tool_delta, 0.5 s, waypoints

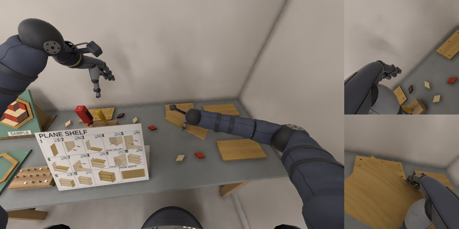R 85 558 464, -18 97 14, 41 -6 91, 96, tips 15 -12 121, 21 118 116, 4 119 116, -13 118 114, -28 113 96. L -268 282 421, 0 100 0, -10 0 -100, 96, tips 15 12 123, 21 -106 124, 4 -106 125, -13 -107 122, -28 -104 102. Base. Head 0 47. Camera 674, 0 73 68, 100 0 0

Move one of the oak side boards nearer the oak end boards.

R510522420484536514500t500521504i500487505m500495502r500497501l500500500 L500500500 E499500
